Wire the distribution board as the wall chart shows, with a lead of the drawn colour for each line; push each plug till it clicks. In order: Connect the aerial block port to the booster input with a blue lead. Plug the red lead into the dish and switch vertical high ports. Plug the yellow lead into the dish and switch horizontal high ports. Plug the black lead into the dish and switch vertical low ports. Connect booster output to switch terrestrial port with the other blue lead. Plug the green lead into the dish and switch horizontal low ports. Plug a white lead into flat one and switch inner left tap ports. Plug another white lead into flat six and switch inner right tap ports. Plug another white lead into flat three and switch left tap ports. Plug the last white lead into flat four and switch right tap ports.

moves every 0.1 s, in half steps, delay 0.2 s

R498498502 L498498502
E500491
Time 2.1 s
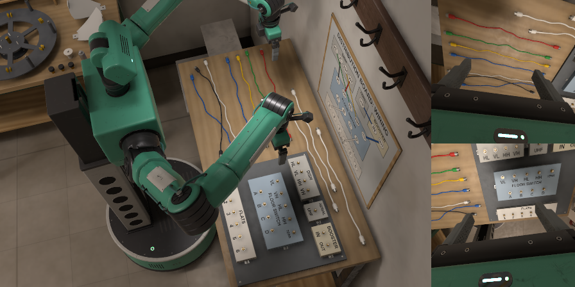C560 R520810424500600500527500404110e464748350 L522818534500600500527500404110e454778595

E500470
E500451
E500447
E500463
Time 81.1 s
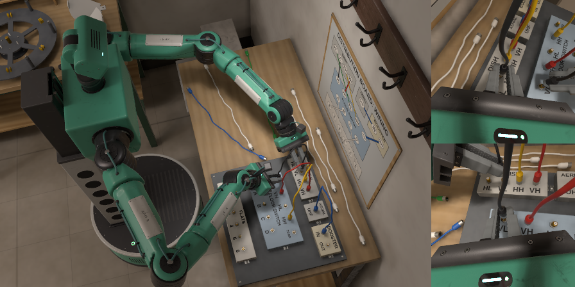C560 R525867426567566535547500412013e440809330 L548866434535566433412500453013e464818538

R493502505 L498502502
R493506507 L498506500
R495504505
hold
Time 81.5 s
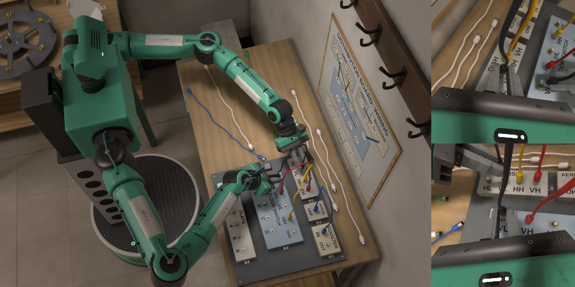C560 R525868426567566535547500412013e440809330 L548866434535566433412500453013e464818538

hold
hold
hold
hold
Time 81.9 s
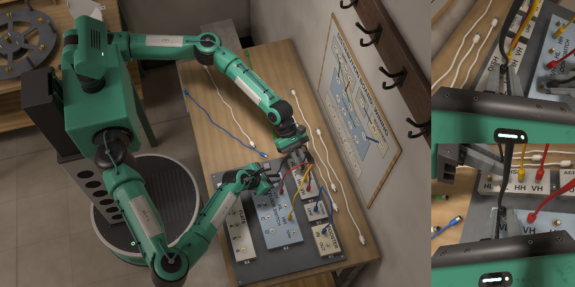C560 R525869427567566535547500412013e440810330 L548867434535566433412500453013e464819538

hold
hold
hold
hold
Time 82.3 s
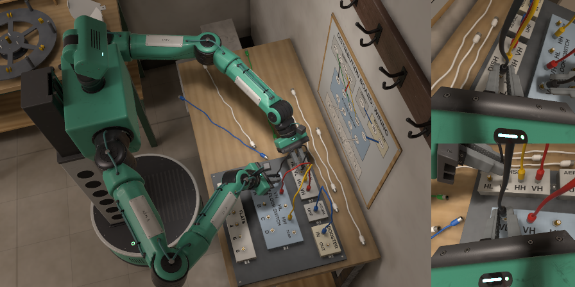C560 R525869427567566535547500412013e440810330 L548867434535566433412500453013e464819538

hold
hold
hold
hold
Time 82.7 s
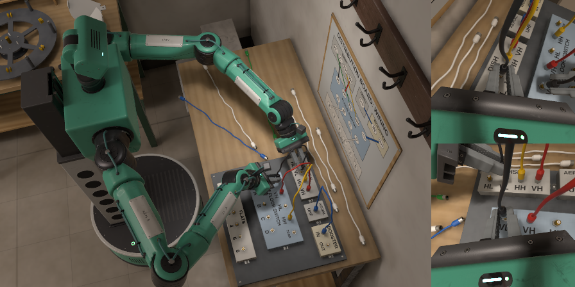C560 R525869427567566535547500412013e440810330 L548867434535566433412500453013e464819538

hold
hold
hold
hold
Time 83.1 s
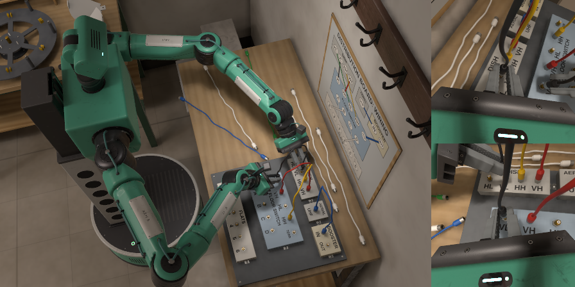C560 R525869426567566535547500412013e440810330 L548867434535566433412500453013e464819538

hold
hold
hold
hold
